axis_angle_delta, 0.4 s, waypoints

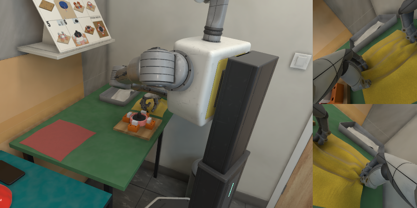R 563 -371 17, 1 1 -100, 92 38 1, 0, tips 18 45 133, 26 57 135, 7 54 134, -11 47 60. L 488 -197 17, 3 1 -100, -92 -38 -3, 36, tips 14 -25 134, 26 -77 135, 7 -77 135, -11 -43 71. Base. Camera -330 735 696, 56 -69 -46, -74 -67 10

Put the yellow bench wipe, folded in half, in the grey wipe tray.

right position: 0.0 -0.1 -0.1; thumb: 0.4 3.1 -1.6; index: -0.4 -1.7 -0.8; middle: -0.2 -1.4 -0.9; ring: 0.0 -0.1 0.0
left position: 0.0 0.0 -0.2; rotation: 0.52 -0.82 0.25 0.2; gripper: 2.7; thumb: 0.1 -0.3 0.0; index: 0.0 0.5 0.0; middle: 0.0 0.7 0.0; ring: 0.0 0.0 0.0
base: 0.0 0.0 0.0
